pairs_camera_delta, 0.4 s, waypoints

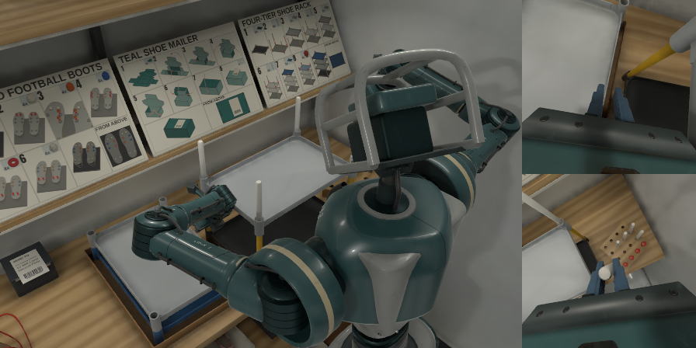R 330 -201 1474, -19 46 87, 90 -27 34, 15. L -172 152 1410, -34 42 84, 77 -39 51, 18. Base. Camera 1127, -1 -80 -60

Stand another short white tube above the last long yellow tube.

R: position x=-40 y=+55 z=-57 rotation rx=-0.6 ry=-4.5 rz=-3.1 grip=-15 | L: position x=+0 y=+0 z=+0 | base forward=+0 left=+0 turn_left=+0.0
